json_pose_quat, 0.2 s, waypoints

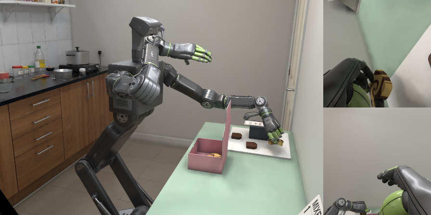R 351 -33 492, 34 75 -57, 92 -14 37, 96, tips 15 -12 123, 21 106 124, 4 106 125, -13 107 122, -28 104 102. L 702 226 67, 54 7 -84, -16 99 -2, 19, tips 17 -23 106, 17 -70 107, 6 -44 73, -10 -40 65, -21 -40 59. Base. Camera 825 -1377 662, -42 87 -27, 90 44 2
{"right": {"position": [0.351, -0.033, 0.492], "rotation": [0.157, -0.615, -0.636, -0.439], "gripper": 0.096, "thumb": [0.015, -0.012, 0.123], "index": [0.021, 0.106, 0.124], "middle": [0.004, 0.106, 0.125], "ring": [-0.013, 0.107, 0.122], "little": [-0.028, 0.104, 0.102]}, "left": {"position": [0.702, 0.226, 0.067], "rotation": [0.286, -0.079, 0.955, 0.013], "gripper": 0.019, "thumb": [0.017, -0.023, 0.106], "index": [0.017, -0.070, 0.107], "middle": [0.006, -0.044, 0.073], "ring": [-0.010, -0.040, 0.065], "little": [-0.021, -0.040, 0.059]}, "base": [0.000, 0.000, 0.000]}

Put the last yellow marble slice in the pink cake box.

{"right": {"position": [0.350, -0.032, 0.492], "rotation": [0.156, -0.614, -0.636, -0.439]}, "left": {"position": [0.613, 0.249, 0.097], "rotation": [0.282, -0.138, 0.949, 0.029], "gripper": 0.017, "thumb": [0.016, -0.024, 0.106], "index": [0.017, -0.069, 0.107], "little": [-0.021, -0.040, 0.058]}, "base": [0.000, 0.000, -0.001]}
